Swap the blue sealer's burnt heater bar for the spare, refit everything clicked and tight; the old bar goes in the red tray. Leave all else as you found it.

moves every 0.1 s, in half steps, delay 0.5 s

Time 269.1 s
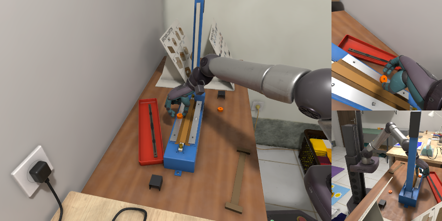C536 R508626416500600501403500522030t508521625i524566625m506566625r490541566l478539559e577557338

R518500577
R478500563m498491498
R458500531i497491499
R465500479m500499500
R480500441i500499500e504498458
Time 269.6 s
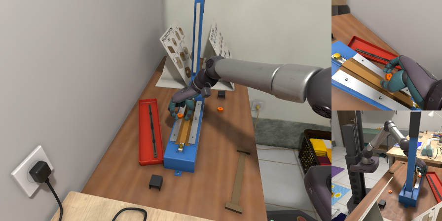C536 R512626414500600500402500521027t516527624i524566625m508572626r490541566l478539559e580554335

R475498428
R488498431t504501500m500501500
R527500444t508505500
R551500479t507508499
R542498526t501502500
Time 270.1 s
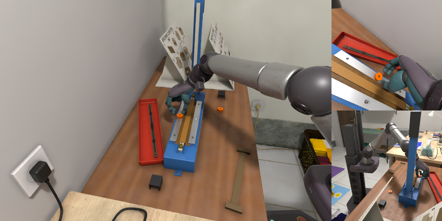C536 R509626421500600500402500522024t514527624i523566625m506565625r490541566l478539559e576558342

R524498557e485508536
R529500575e481512545
R520500579
R479500561t499500500m499491498
R458500529i497491499
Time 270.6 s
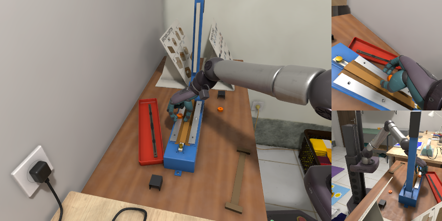C536 R511626411500600501402500522024t517528624i524566625m506567625r490541566l478539559e581554333

R465500479i498494499m500499500
R478500443i500499500m500501500e506496458
R475498428e506496448
R488498431
R527498444t508505500
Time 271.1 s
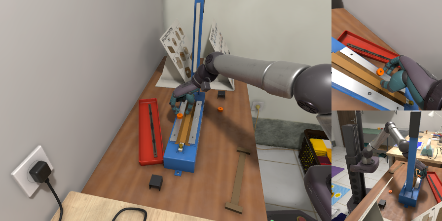C536 R512626423500600500402500522025t515527625i524568626m506566625r490541566l478539559e578556341

R551498477t508508499
R542498524t502502500
R524498557t499500500e487510536
R529500576
R519500583
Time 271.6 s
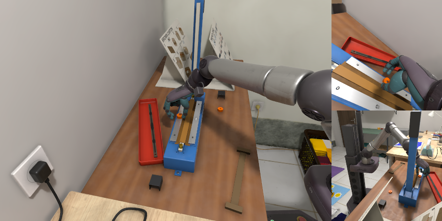C536 R507626413500600500402500522027t512524625i524566626m506566625r490541566l478539559e577557336

R479502567m498493499
R459500537i497495499m499492498
R467500482i498494499m500498500
R478500443i499499500e504496458
R477498429m500501500e506496448
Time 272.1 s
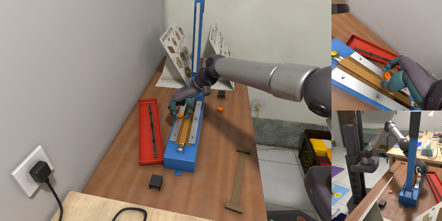C536 R513626416500600500402500521029t515527625i525568626m508574627r490541566l478539559e580554337

R488498431m500501500
R528500438t512501501
R549502466t519504501
R539500521t508504500
R523498561500494500500t501501500e485508546
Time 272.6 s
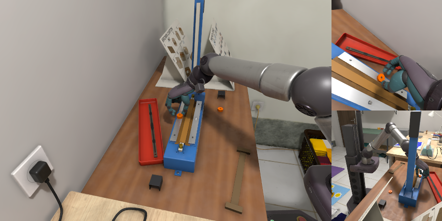C536 R508626419500600501403500523024t508527624i524566626m506565625r490541566l478539559e576557340

R524498580500480500500t498500500e479514571
R512500579502468500500e474522585
R467500555500460500500m498492498e464538585
R455500524500466500500t499500500e467534557
R476502475500476500500i499495499m500499500
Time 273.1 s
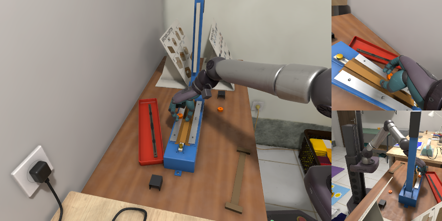C536 R512626411500600500402500521025t518527624i523566626m507568626r490541566l478539559e581553334

R510502455i500499499
R521498463m500501500
hold
R505500495
hold
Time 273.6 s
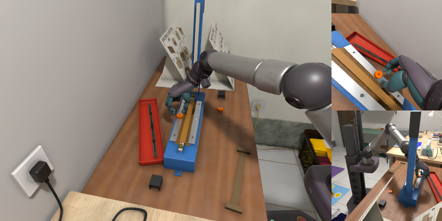C536 R508626422500600500400500499024t515527624i523567626m506566625r490541566l478539559e576558348

hold
Rt500506500i500496500m500495500
hold
Rm500495500
Rt500500499i500496500m500501499
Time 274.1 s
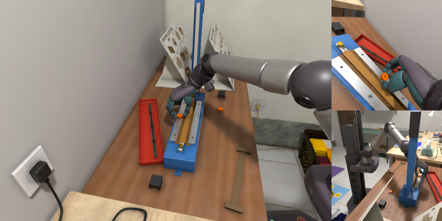C536 R510627417500600501400500496024t515527625i523566625m506566625r490541566l478539559e578556345

Rt501507498i500499499m500497498
Rt502518494i499494498m500491496r500500498l501500499
R502498500t503528490i498490496m499486495r500500497l501500497
Rt502522492i499491497m499489496
Rt502521493r500500497
Rr500500497l500500498
Rt502524491i498490497m500488495l500500498
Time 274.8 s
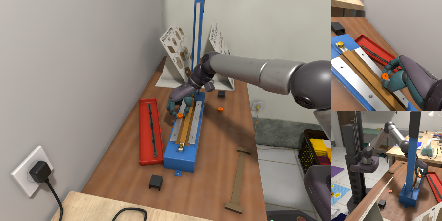C536 R510627417500600501400500496018t515530624i524562625m506564625r490541566l478539559e578556345

Rt502527490i497489497m500487495r500500497l500501498
Rt503529488i497488496m500486494l500501498
Rr500501497l500501498
Rl500501498
R500498500500514500500l500501498
R500498500500540500500r499501498
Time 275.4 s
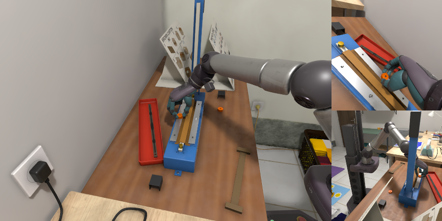C536 R510627417500600501400500496015t515532624i524561625m505563625r490540561l479540555e578556345

R500498500500564500500e499502437
R502498500500578500500
R502498502500584500500e483524414
R501498504502586500500t509529488r500501499
R503496505502586500500
R503496505502586500500t514529488m499484493e457574415
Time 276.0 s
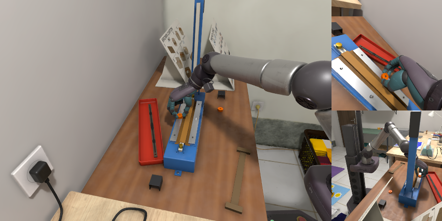C536 R510627417500600500400500504015t514532624i523561625m506563625r490541557l478541551e578555343

R505496507502586500500
R505496505502586500500t517529488
R505496505502578500500
R506496503502560500500t519529489m500483493e459578468
R504498501500478500500t520529488
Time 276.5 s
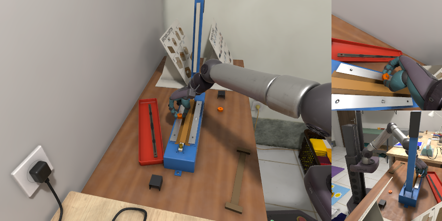C536 R510627416500600500417500556014t506533623i524559624m506564625r490543556l478542551e575560327

Rt520528488i497487495m500486493
hold
hold
Ri496484494m500487494
R496498497500508500500
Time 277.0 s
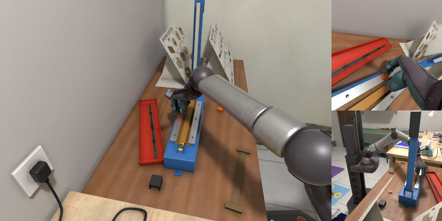C536 R510627417500600500459500591013t506534623i524561625m505562625r490543556l478542551e566577314

R496498497500520500500t517529487
R496498497500532500500
R496498497500540502500
R496498497500536502500
R498500498500524500500t520530487
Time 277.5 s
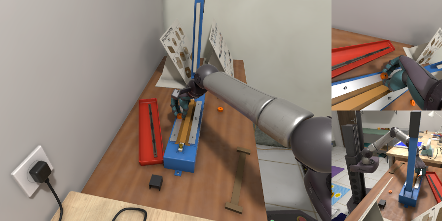C536 R511627417500600500443500582014t511533624i524562625m505562625r490543556l478542551e569570317

hold
Rt511529487m500485493
hold
hold
R498496498498500500500t505515495i499493497m500492497
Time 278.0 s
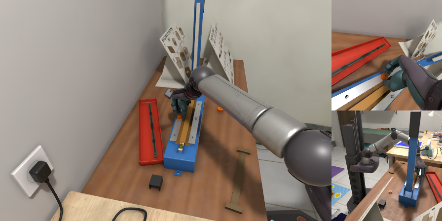C536 R510627417500600500460500592015t511533624i524562625m506563625r490543556l478542551e566577314

R498494498498498500500t501500500i500499500m499500500
Rt500498500i500502500m500502500
R498496500500498502500t501496500i499504500m500504500
Rt500492500i499508500m501506500r500499502l500499502
R500498500i500508500m501505499r500498506l500499504
Rt499496500i500504500m501502499r500499504l500499503
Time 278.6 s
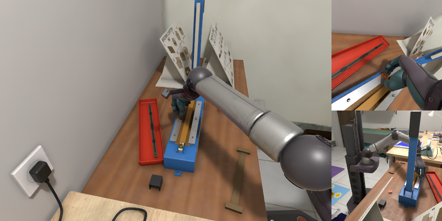C536 R510627416500600500464500593015t517532624i524562625m506564626r490543556l478542551e565578314

Rt499499500m500499500r500499503l501499505
Rt499500500i500499500r500499505
Rl501499504
Rr500500504e506492503
Re522462512
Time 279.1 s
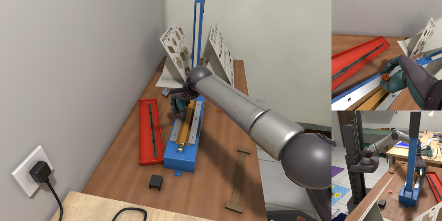C536 R509626416500600500463500593031t516524624i523570625m506571625r490541559l478541554e565577314

Rl500500501e538434523
R502498500500500500500r500500501e549420533
R502498500e552422540
Re550428546
Re548434550
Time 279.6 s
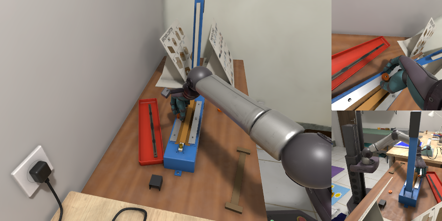C536 R509626416500600500463500593031t516524624i523570625m506569626r490540565l479539559e565577314

Re547440551
Re545448553
Re543454555
Re540458556
Re540464556
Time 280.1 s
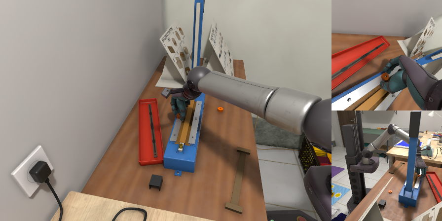C536 R510626416500600499463501593031t516524624i523570625m506569626r490540566l479539560e574563321

Re538468558
Re536474558
Re534478559
Re534482559
Re532484557
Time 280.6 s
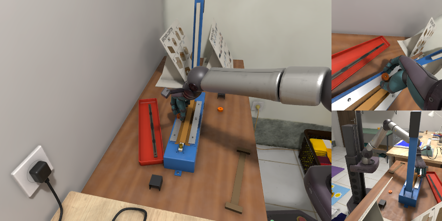C536 R510626416500600499463501593031t516524624i523570625m506569626r490540566l479539560e584551332

hold
hold
hold
hold
hold
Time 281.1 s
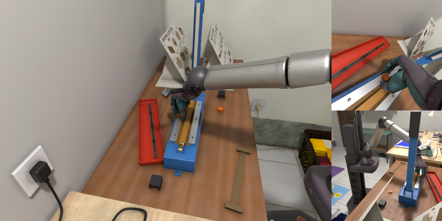C536 R509626416500600500463500593031t516524624i523570625m506569626r490540566l479539560e592546344

R506478501500498500500
R513460505500492500500
R538452517502480500500
R566462530502468502500
R588476541502458502500
R597488546502454502500
